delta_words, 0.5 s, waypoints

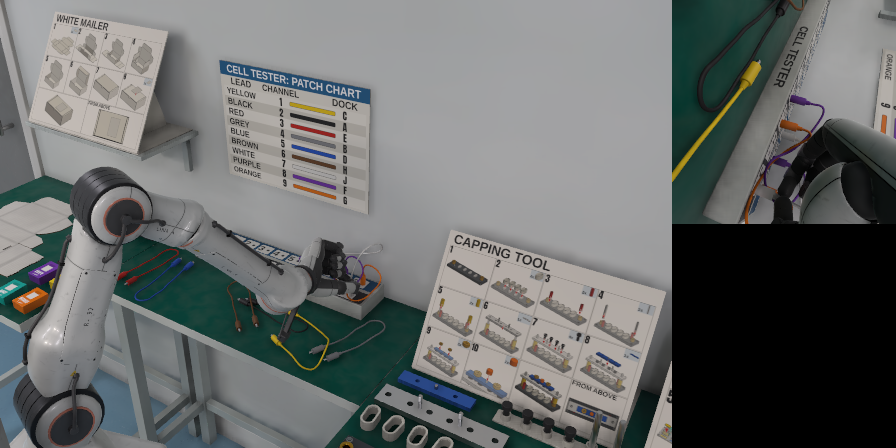R 33 903 1340, 83 40 39, -43 1 90, 0, tips 24 55 156, 26 75 158, 9 62 105, -14 57 94, -31 55 85. Base. Camera 983, 0 49 87, 100 1 0

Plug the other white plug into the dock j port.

R left 1 down 9 near 1 tipaway 1t501505497i501494497m500500494r500501494l501501495 B499499500
